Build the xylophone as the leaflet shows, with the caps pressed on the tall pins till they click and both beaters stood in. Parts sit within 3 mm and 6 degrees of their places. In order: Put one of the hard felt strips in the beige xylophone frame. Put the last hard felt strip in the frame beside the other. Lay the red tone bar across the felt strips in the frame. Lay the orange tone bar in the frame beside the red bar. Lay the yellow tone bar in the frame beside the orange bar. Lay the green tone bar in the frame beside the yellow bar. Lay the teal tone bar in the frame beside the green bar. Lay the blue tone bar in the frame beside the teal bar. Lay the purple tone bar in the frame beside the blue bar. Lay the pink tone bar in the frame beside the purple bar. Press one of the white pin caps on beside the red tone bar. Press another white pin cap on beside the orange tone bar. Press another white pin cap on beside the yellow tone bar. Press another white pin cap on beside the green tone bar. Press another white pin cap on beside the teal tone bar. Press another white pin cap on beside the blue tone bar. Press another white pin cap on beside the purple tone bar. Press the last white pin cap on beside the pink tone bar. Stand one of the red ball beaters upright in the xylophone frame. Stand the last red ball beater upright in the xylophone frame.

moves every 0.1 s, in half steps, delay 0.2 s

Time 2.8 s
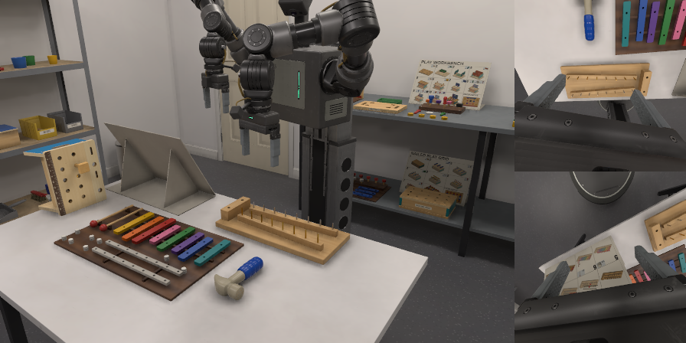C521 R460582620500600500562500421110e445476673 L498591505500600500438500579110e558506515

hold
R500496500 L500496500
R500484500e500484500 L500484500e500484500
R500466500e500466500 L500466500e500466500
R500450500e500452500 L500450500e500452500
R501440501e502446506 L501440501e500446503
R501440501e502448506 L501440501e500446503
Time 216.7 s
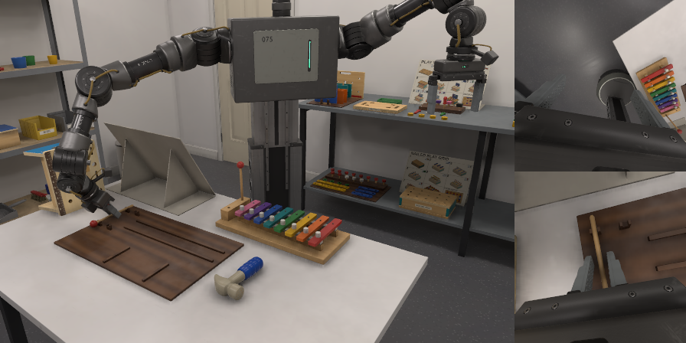C521 R376656562533582547582500443024e376549562 L624563512500600500401500487110e646479568

hold
hold
hold
hold
hold
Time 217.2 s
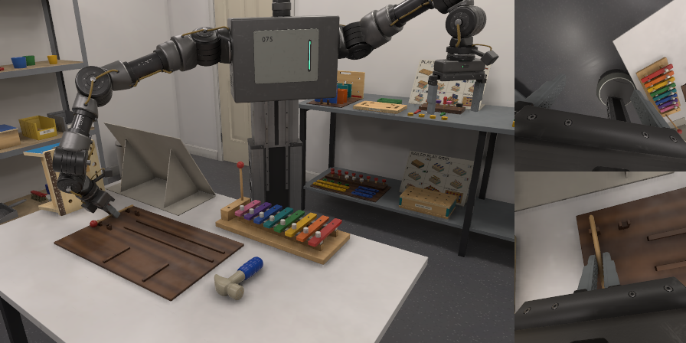C521 R376656562533582547582500443011e376549561 L624563512500600500401500487110e646479568

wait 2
R501480501
R501458501500498500500
R500426500495494497500e468438534
R501410499489486491500e465430545
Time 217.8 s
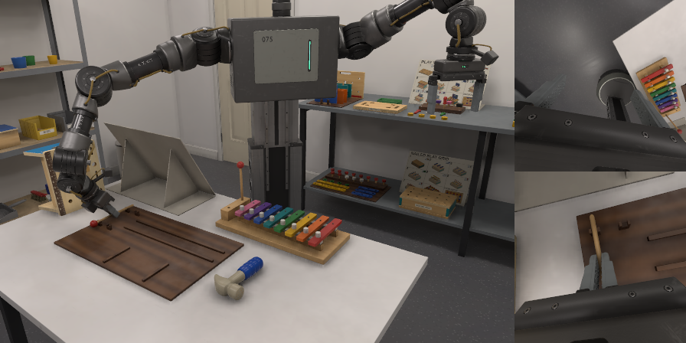C521 R376656562533582547583500443007e376548562 L624563512500600500401500487110e646479568

R506408498484478485500
R510420496480472480500
R512432492476470479500
R515438490476470479500
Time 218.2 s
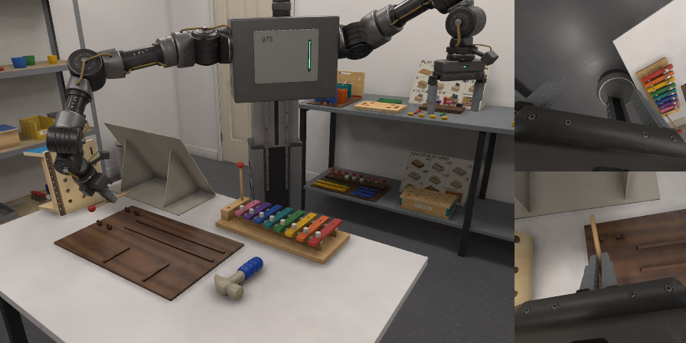C521 R376641562533583545586493450007e369536570 L624564512500600500401500487110e646479568

R521444487476470479500
R528446486477470480500
R535450482476470479500
R541456480476468479500
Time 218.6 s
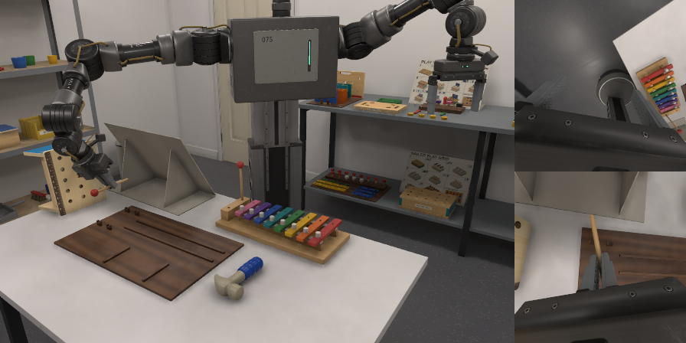C521 R379628560536585538592475470007e365531580 L624563512500600500401500487110e646479568

R545468476476470479500
R553478472476470479500
R554488471476470479500
R558494469476470479500
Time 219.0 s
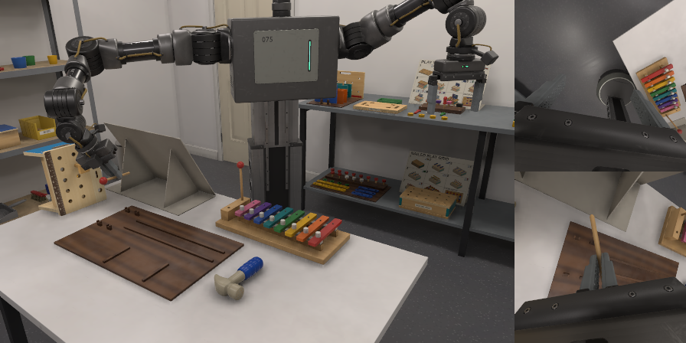C521 R386620556540586532591459495007e363529586 L624563512500600500401500487110e646479568

R561498472476470479500
R561498475476470479500
R559498477476470479500
R561498478474470480500
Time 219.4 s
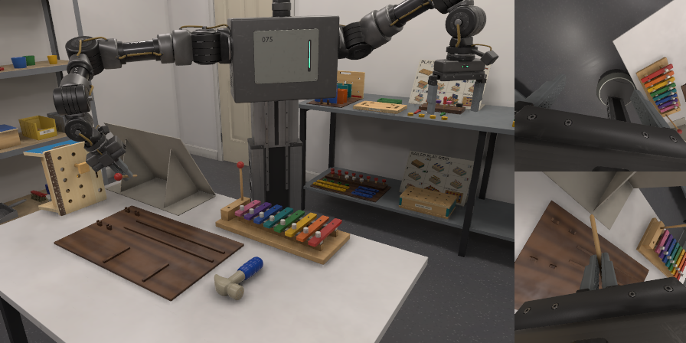C521 R397619550546585527584449519007e364529585 L624563512500600500401500487110e646479568

R562498480474470480500
R562498482474470480500
R562498485476470479500
R562498488476470479500
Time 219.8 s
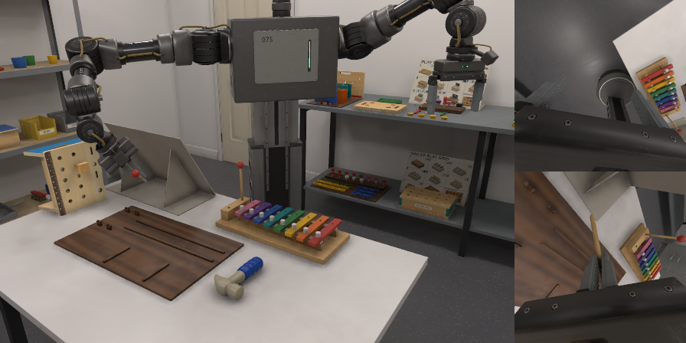C521 R407618547551583524572444541007e364529583 L624563512500600500401500487110e646479568

R563498490476470479500
R564498491476470479500
R565498495476470479500
R564496497474470480500e504500480
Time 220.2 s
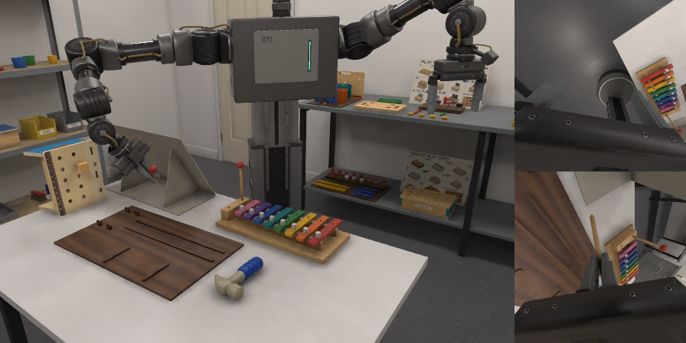C521 R420618544558578522551444565007e365530580 L624563512500600500401500487110e646479568

R564498500474470480500e507500478
R564496500474470480500
R565498504476470479500
R563496505476470479500
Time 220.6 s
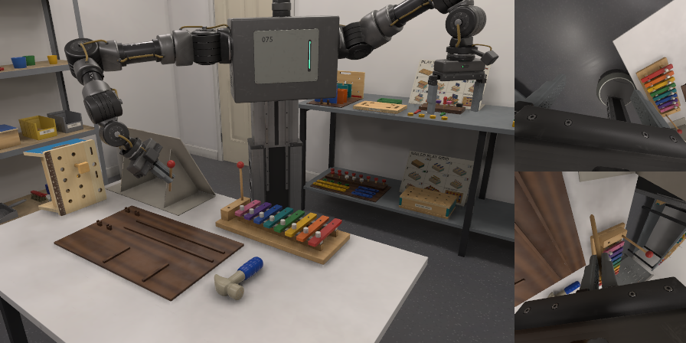C521 R431618543563574522532449580007e366530576 L624563512500600500401500487110e646479568

R562498509476470479500
R563498511476470479500
R563498514476470479500
R563496514476470479500
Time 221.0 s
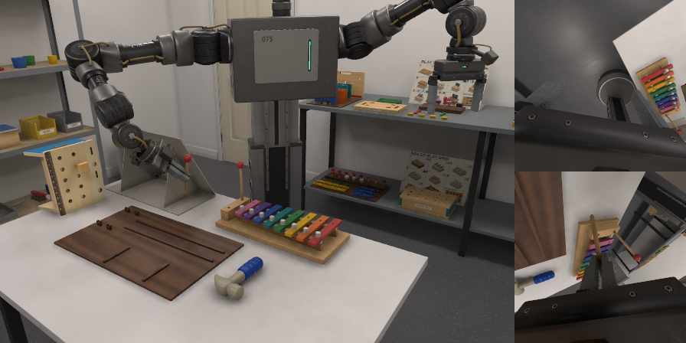C521 R444617544569568524506462592007e368532572 L624564512500600500401500487110e646479568

R561496518474470480500e515510468
R561498518474472480500e518508463
R564502521476470479500e521510463
R567508521477472480500
